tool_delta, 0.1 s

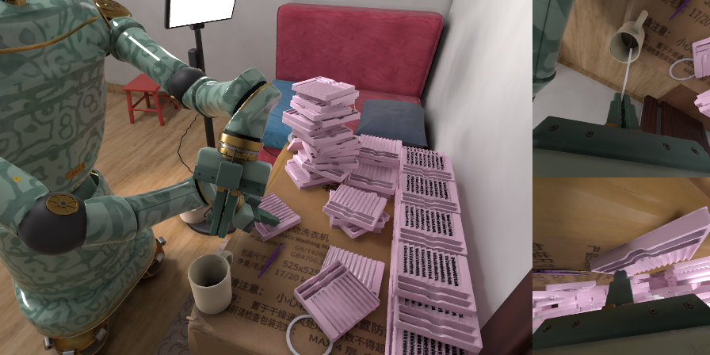R 21 576 571, 76 63 17, -22 0 98, 0. L -74 374 354, -25 86 -45, 97 19 -18, 3. Camera 606, 0 61 79, 100 0 0

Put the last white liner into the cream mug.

R504499503500501500500 L498490523500501504502
